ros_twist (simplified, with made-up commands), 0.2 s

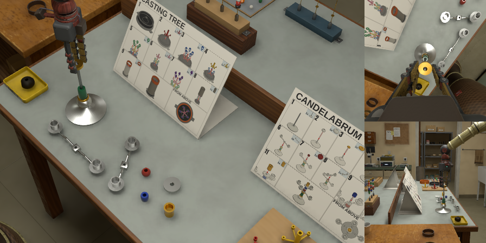R 615 -81 229, 0 0 -100, -75 -66 0, 38. Camera 201 -1184 1382, 37 50 -78, 81 -58 1

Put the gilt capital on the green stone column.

twist: {linear: {x: 0.002, y: 0.001, z: -0.147}, angular: {x: 0.00, y: 0.00, z: 0.00}}
gripper: {position: 0.025}
